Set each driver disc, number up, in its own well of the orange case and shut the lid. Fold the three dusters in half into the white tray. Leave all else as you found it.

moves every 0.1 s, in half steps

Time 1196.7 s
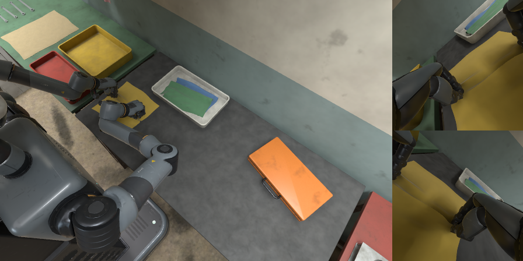C562 R427742403501600502567498574000t517531623i523545623m506545623r486543557e472680318 L391742435501600501433502426000t516461623i523454624m506457623r487460562e308639390

R500478500 L502482501i499515493r500500497
R500476500498500499500t503532487 L501476498r500500497
R500480500 L500478497
R498488499 L500488500r500499498
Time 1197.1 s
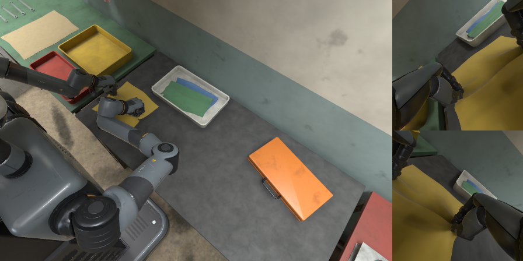C562 R427737403502600501567498574000t517533623i523546623m506542622r486543557e472679319 L391738435501600501433502426000t516461623i523454624m506457623r487460559e308635390

Lr500499498
Lt502488496i500502499m500498499r500498499
R500500500 Lr500499501
Lt502489497i500501499m500498500r500499499
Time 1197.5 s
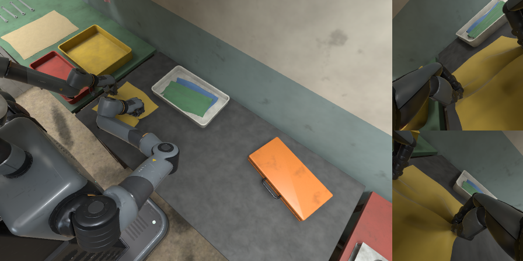C562 R427737403502600501567498574000t517533623i523546623m506542622r486543557e472679319 L391738435501600501433502426000t516460623i524451624m506453623r487458558e308635390

Lt503482493i499507496m500504497r500499498
Lt502487494i500505497m500502498
L501500498499500502500t500502499i501492501m500490502r500501502
Lt500525502i502475503m500469504r500503506
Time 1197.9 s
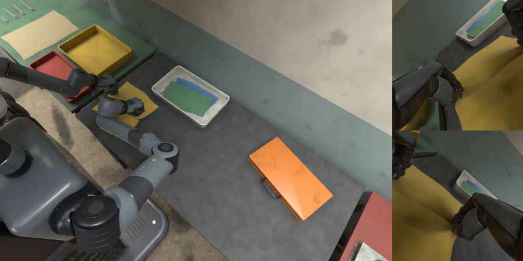C562 R427737403502600501567498574000t517533623i523546623m506542622r486543557e472679319 L391738435501600501433501426000t516459622i524446625m506448623r487458557e308635390

L500498497t500540501i504460501m500459502r500502506
Li503467500m500469501r500501506
L498500499i502480498m500481498r500500506
hold
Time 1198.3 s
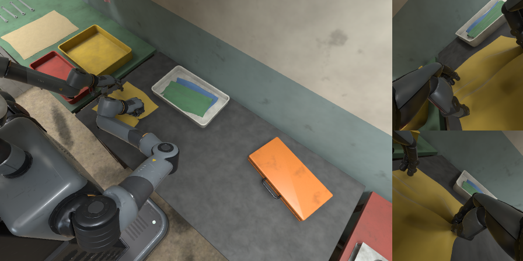C562 R427737403502600501567498574000t517533623i523546623m506542622r486543557e472679319 L391737435500600501433501426070t516497623i528409625m506411625r487460565e308634390

L498500499
Lm500499500
L500500497t500500501i500501500
hold
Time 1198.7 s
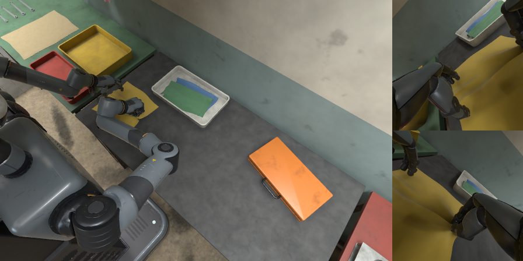C562 R427737403502600501567498574000t517533623i523546623m506542622r486543557e472679319 L391738434501600501433501426073t516498624i528409625m506408625r487460567e308634390

L498500499
L498500499t501499500
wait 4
L500504500
L500506500
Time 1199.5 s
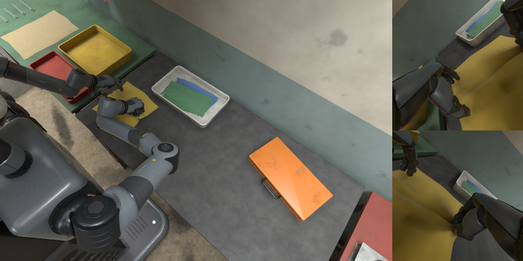C562 R427737403502600501567498574000t517533623i523546623m506542622r486543557e472679319 L390738434501600501433501426072t517497624i528409625m506408625r487460567e308634390

L500506500
L500506500
L498506499
L498506499
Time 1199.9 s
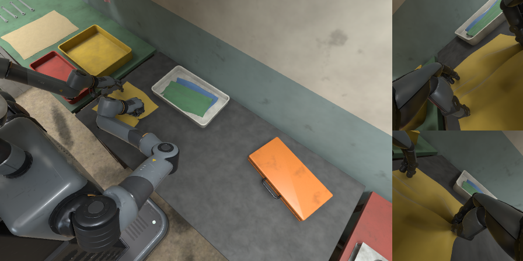C562 R427737403502600501567498574000t517533623i523546623m506542622r486543557e472679319 L390739434500600501433501426072t517497624i528409625m506408625r487460567e308636390

L501506498
L501506498
L500506500
L500506500
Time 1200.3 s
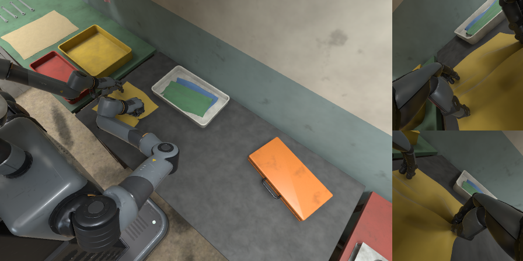C562 R427737403502600501567498574000t517533623i523546623m506542622r486543557e472679319 L390741434500600501433501426072t517497624i528409625m506408625r487460567e308637390

hold
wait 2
L500500500
L500504500
L500506500
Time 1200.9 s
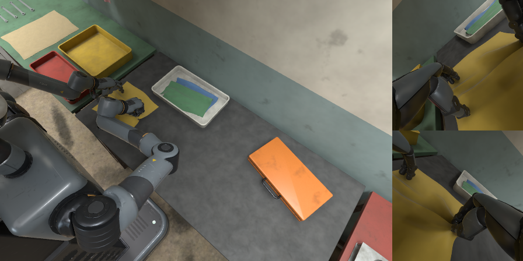C562 R427737403502600501567498574000t517533623i523546623m506542622r486543557e472679319 L390742434501600501433501426072t517497624i528409625m506408625r487460567e308638390

L500506500
L500504500
L500504500t500499500i500499500
L500506500t500495500i500501500m500503500r500500499
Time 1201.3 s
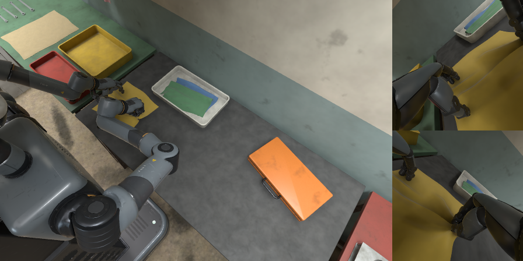C562 R427737403502600501567498574000t517533623i523546623m506542622r486543557e472679319 L390742434500600501433501426072t517498624i528409625m506409625r487460567e308639390

Lt500490500i500503500m500505499r500500497
Lt500489500i500505500
Lm500505500r500500497
Lt500492500r500500497
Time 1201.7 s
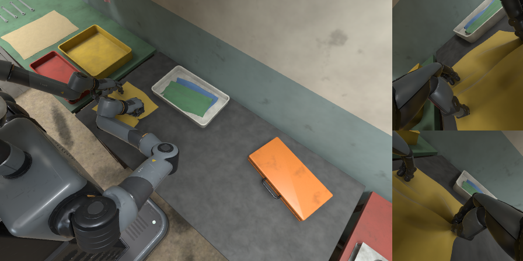C562 R427737403502600501567498574000t517533623i523546623m506542622r486543557e472679319 L390742434500600501433500426066t517495624i527412625m506413624r487460564e308639390

L503504502500500500500t500494500r500500497
Lt501485500i500506500m500506500r500500497
L502506501t502474497i499512499m500512498r500499498
Lt502466494i499517498m500516497r500499498
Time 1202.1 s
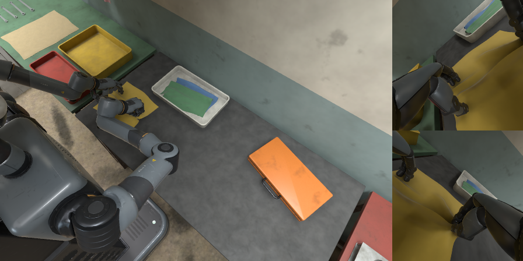C562 R427737403502600501567498574000t517533623i523546623m506542622r486543557e472679319 L390742434500600500433500426055t517489624i527417625m506418624r487459560e308639390

Lt503466493i499516498m500515497r500499498
L502504501t502474492i499517497m500515497r500499498
L498502499t501485495i499517497m500513498r500499498
Lt501490497i499515497m500511498r500499498
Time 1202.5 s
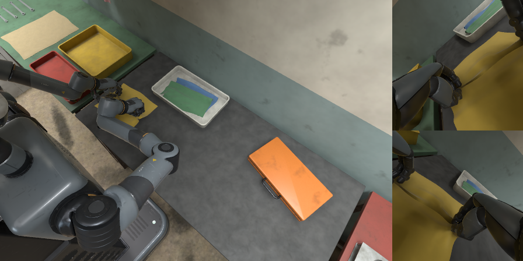C562 R427737403502600501567498574000t517533623i523546623m506542622r486543557e472679319 L391743434500600501433500426000t519453616i525436622m506438620r487458558e308639390

Lt500493499i499510498m500509499
Lt501491497i499511497m500509498
Lt501490496i499512497m500510497
Lt501488495i499514496m500511496
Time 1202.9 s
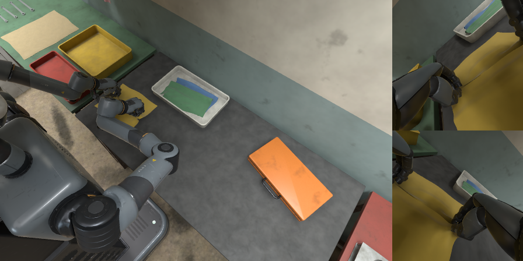C562 R427737403502600501567498574000t517533623i523546623m506542622r486543557e472679319 L390742434500600501433501426000t519453617i525438624m506442622r486457557e308639390

Li499515496
Lt501487494i499515495m500511495
Lt501486494i499516495m500511495
L500498500t501485493m500511495
R502500501 L498492499
L498484499498500499500t501484493i499517494m500512495
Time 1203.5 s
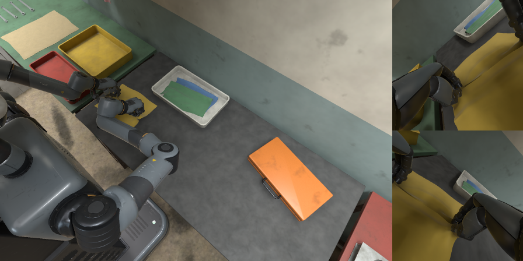C562 R427737403502600501567498574000t517533623i523546623m506542622r486543557e472679319 L390742434500600500433500426000t519453618i525438625m506443623r486457557e308638390

R502498501 L498480499
R502490501 L501478498t502483492i499518493
R502484501 L501476498m500512494
R502482501 L498476499
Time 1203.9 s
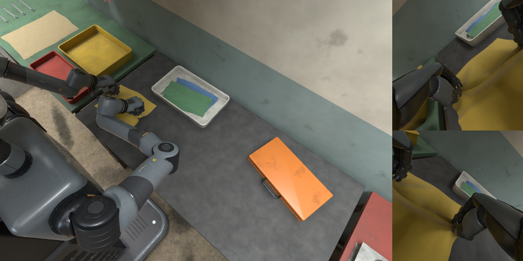C562 R427735403501600501567498574000t517533623i523546623m506542622r486543557e473678319 L390737434501600500433500426000t519453619i525438625m506444624r486457557e308633389

R502480501 L498476499
R502480501 L498476499t502482491
R502480501 L498476499
R502482501 L501478498
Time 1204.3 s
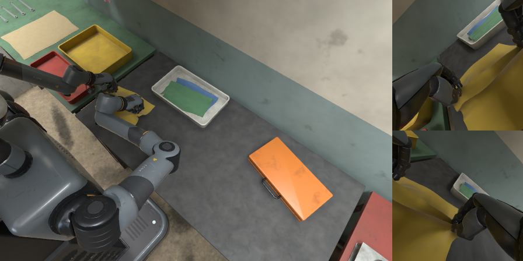C562 R428731404502600501567498574000t517533623i523546623m506542622r486543557e473677319 L390732434501600500433500426000t519453619i525438625m506444624r486457557e309628388

R503484500 L501480498i498519493
R503486500 L500482500
R502490501 L500486500
R500494500 Lm500512493
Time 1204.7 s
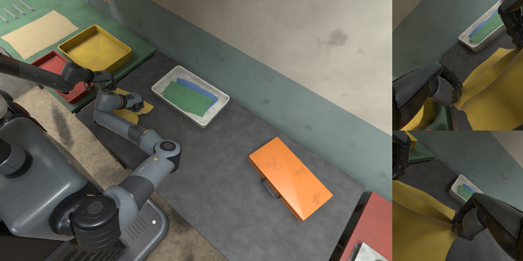C562 R428728404502600501567498574000t517533623i523546623m506542622r486543557e474676320 L390728434501600500433500426000t519453619i525438625m506444624r486457557e309624387

L498498499
hold
L500500500
hold
hold
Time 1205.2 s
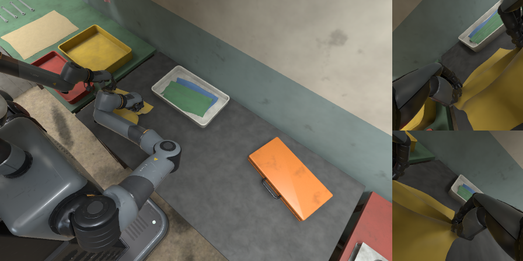C562 R428727404502600501567498574000t517533623i523546623m506542622r486543557e474676320 L390728434501600500433500426000t519453619i525438625m506444623r486457557e309623387

hold
hold
hold
hold
hold
hold
hold
R500500500
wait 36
L500500500502500501500t501485493i499517494m500510495
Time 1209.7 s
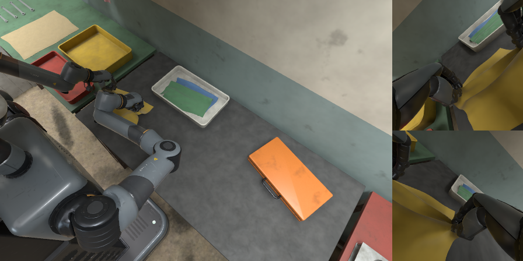C562 R428727404502600501567498574000t517533623i523546623m506542622r486543557e474676320 L390728434501600500433500426000t519453619i525438625m506444623r486457557e309623387

Lt499501500i500505497m500499498r500501504
Lt498522504i501491499m500484501r500500506
Lt498531504i501485499m500479501r500502509
L500496497t498531504i502482501m500479502r500502507
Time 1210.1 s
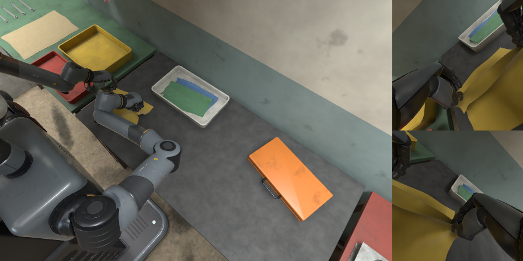C562 R428727404502600501567498574000t517533623i523546623m506542622r486543557e474676320 L390728434500600501433501426020t517468622i525432624m506432624r487458562e309624387

L498494496t499517501i501490500m500490500r500501504
L498494496t500506500i500497500m500497500r500500502
L498496496
L498494499t500499500
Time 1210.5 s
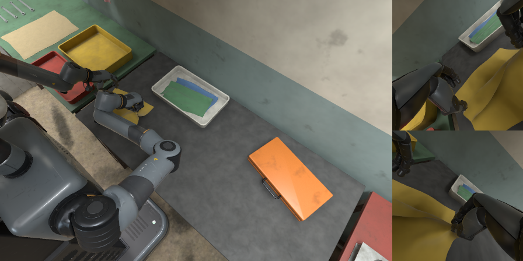C562 R428727404502600501567498574000t517533623i523546623m506542622r486543557e474676320 L389727433500600501433501426046t517485623i526422624m506422625r487459567e309622387

L498494499
L500494497
L498494496
L498494496
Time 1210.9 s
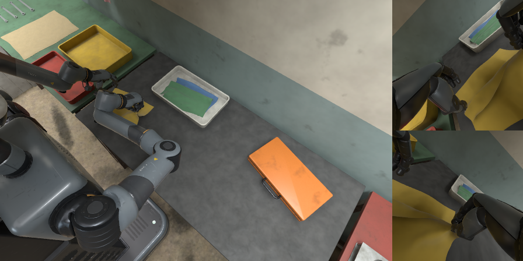C562 R428727404502600501567498574000t517533623i523546623m506542622r486543557e474676320 L389726433500600501433501426045t517484623i526422624m506422625r487459567e309620386

L498494499
L498496499
hold
hold
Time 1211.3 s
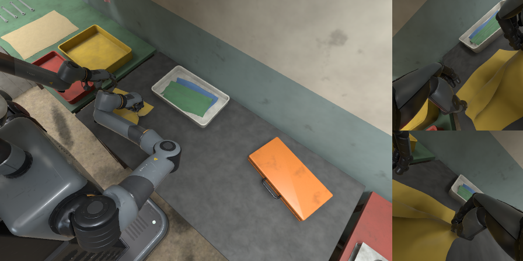C562 R428727404502600501567498574000t517533623i523546623m506542622r486543557e474676320 L389725432500600501433501426045t517484623i526422624m506422625r487459567e310619386

hold
Lt500501500i500499500m500499500
L500502500499498502500t500503500i500497500m500497500
L500504500496498505500t500504500i500496500m500496500
L498504499494500505500t500503500i500498500m500498500
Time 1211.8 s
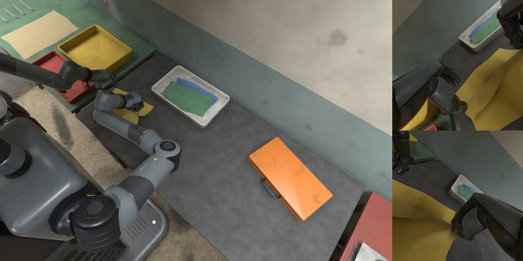C562 R428727404502600501567498574000t517533623i523546623m506542622r486543557e474676320 L389725432498600499434498425051t517486623i527419624m506419625r487459567e310620386

L498504499493500507500t500507500i501494500m500494500
L498506499491500509500t500502500i500498500m500498500
L498508496490500510500t500507500i501493500m500493500
L498508496490500510500t500502500i500499500m500499500
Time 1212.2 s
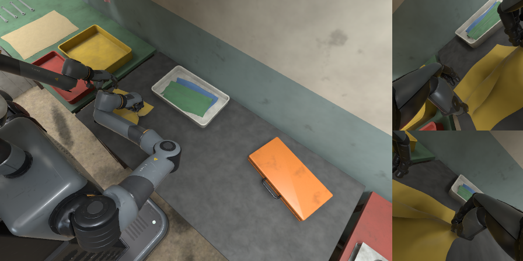C562 R428727404502600501567498574000t517533623i523546623m506542622r486543557e474676320 L388727432492599491434488426061t517492623i527414624m506414625r487459567e310622387

L498508499491500509500t500507500i501494500m500493500
L498508499490500507500t500502500i500499500m500499500
L500508500490500510500t500507500i501493500m500493500
L501508498490500510500t500502500i500498500m500499500
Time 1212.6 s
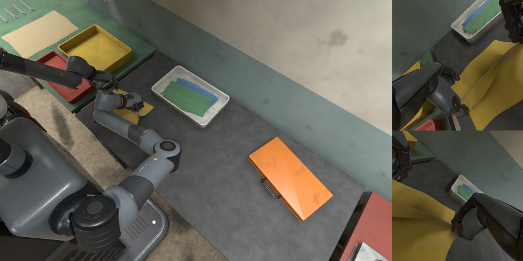C562 R428727404502600501567498574000t517533623i523546623m506542622r486543557e474676320 L387729431485598484435478427071t516497624i528410625m506410625r487459567e310626389

L498508499490500510500t500507500i501493500m500493500
L498510499491500509500t500510500i501490500m500490500
L500518497494500505500t501514498i501489500m500484500
L497528498m500488500
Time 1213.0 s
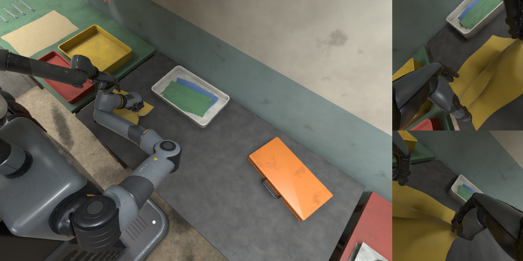C562 R428727404502600501567498574000t517533623i523546623m506542622r486543557e474676320 L387732430480596478436471429095t517509623i529398625m506397625r487459567e310631391

L498528499i501494499
L498522499
L500514500t500501500
L500508500
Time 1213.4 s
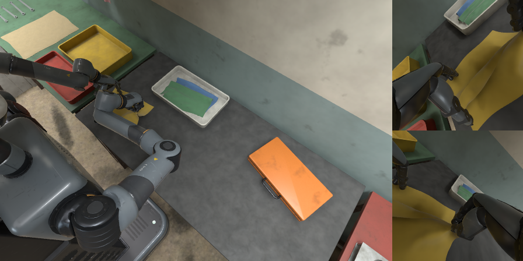C562 R428727404502600501567498574000t517533623i523546623m506542622r486543557e474676320 L387737430480596478436471429096t517513622i529395624m506393625r487459567e310635391

hold
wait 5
L500500500
L500502500
L501504498
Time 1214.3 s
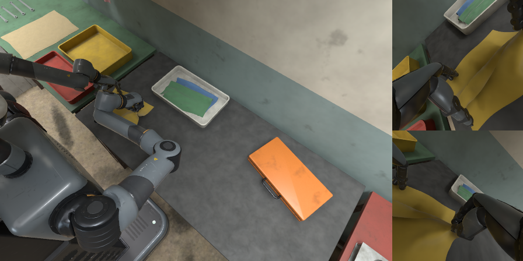C562 R428727404502600501567498574000t517533623i523546623m506542622r486543557e474676320 L387737430480596478436471429096t517513622i529395624m506393625r487459567e310636392

L500504497500502500500
L498504499
hold
L500504500
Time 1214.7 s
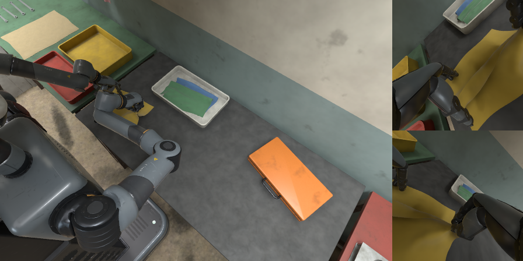C562 R428727404502600501567498574000t517533623i523546623m506542622r486543557e474676320 L386738430480596479436471429096t517513622i529395624m506393625r487459567e310636392

L498504499
L500504497
L502506501
L505504504
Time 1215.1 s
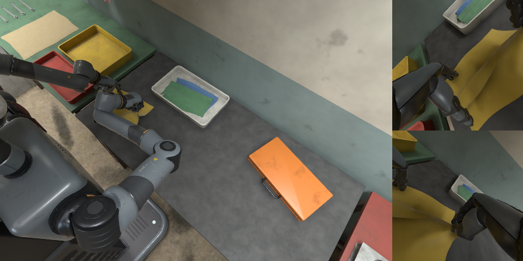C562 R428727404502600501567498574000t517533623i523546623m506542622r486543557e474676320 L387738430480596479436471429096t517513622i529395624m506394625r487459567e310637392

L506504505
L508506506m500497499
L511506505
L513504507m500493499
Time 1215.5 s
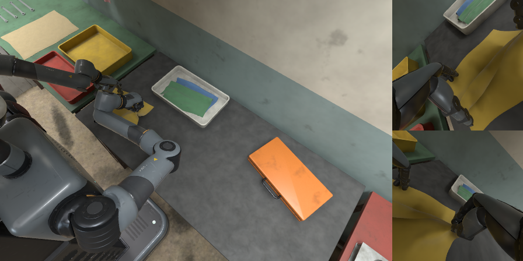C562 R428727404502600501567498574000t517533623i523546623m506542622r486543557e474676320 L388738432480596479436471429096t517513622i529395624m506399625r487459567e310639392

L513504509498500499500m500491499
L513506509m500490499
L514506508m500488498
L515506511m500487498
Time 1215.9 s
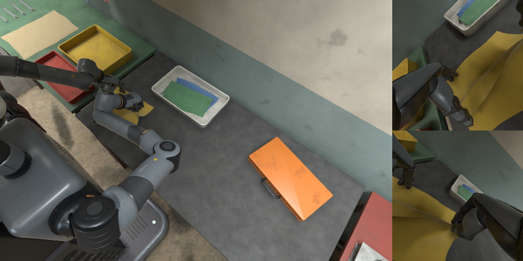C562 R428727403502600501567498574000t517533623i523546623m506542622r486543557e474676320 L390739433481596479436472429096t517513622i529395624m506399625r487459567e311642393

L515506511m500486498
L515508511m500485498
L513508509m500485498
L511508508m500483497
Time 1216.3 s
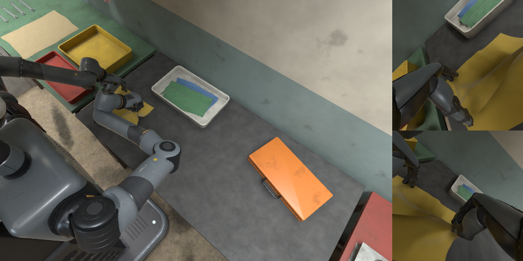C562 R428727403502600501567498574000t517533623i523546623m506542622r486543557e474676320 L393739435481596479436472428096t517513622i529395624m506398625r487459567e312645394

L510508510m500483497
L511508508m500482496
L511508508
L508508506m500482496
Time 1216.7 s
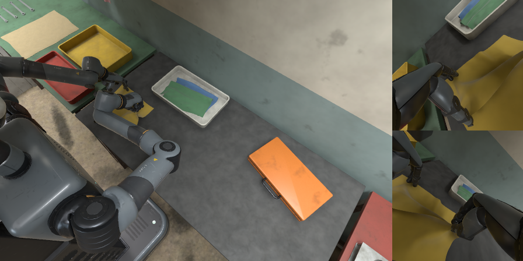C562 R428727403502600501567498574000t517533623i523546623m506542622r486543557e474676320 L395738437481596480436472428096t517513622i529395624m506394624r487459567e313647395

hold
L503508502
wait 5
Lm500487497
hold
hold
Lm500488497
hold
Lm500488498
Lm500489498
hold
hold
hold
hold
Lm500489497
hold
Lm500490497
Lm500490498
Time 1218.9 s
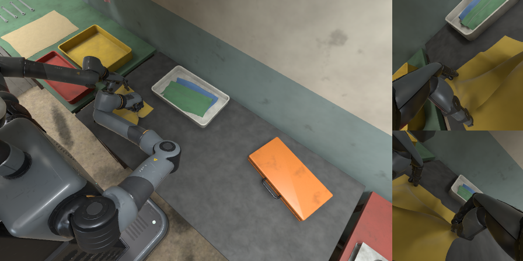C562 R428727403502600501567498574000t517533623i523546623m506542622r486543557e474676320 L395738437481596480436473428096t517513622i529395624m506392624r487459567e314647395

hold
hold
Lm500490498
hold
hold
Lm500491498
hold
hold
hold
hold
hold
hold
Lm500491499
hold
hold
Lm500491498
hold
hold
hold
hold
Lm500492498
hold
hold
hold
Lm500492499
hold
hold
hold
hold
hold
hold
hold
Lm500492499
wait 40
L502502501497500500500
hold
L502496501m500494499
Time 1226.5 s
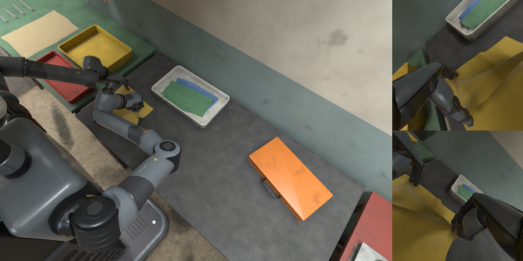C562 R428727404502600501567498574000t517533623i523546623m506542622r486543557e474676320 L395738437482596480436473428096t517513622i529395624m506390624r487459567e314647395

L500488497498500499500t500499500i500499500m500497499
L498478496502502497500t500500501m500501500
L495476494505502496500t500496502i500503501m500508501
L493480493506500495500m500510501
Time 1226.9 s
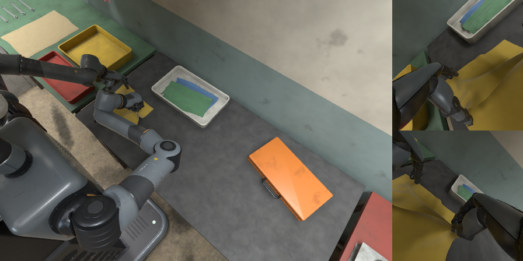C562 R428727404502600501567498574000t517533623i523546623m506542622r486543557e474676320 L395734437483597482435475429096t517512622i529395624m506389624r487459567e312642394

L494488491507500493500t500493502i499506501m500506501
L496492492509500491500i499505500m500505500
L494492491509500491500t500493501i500504500m500507500
L493492490509500491500i500504500m500510500
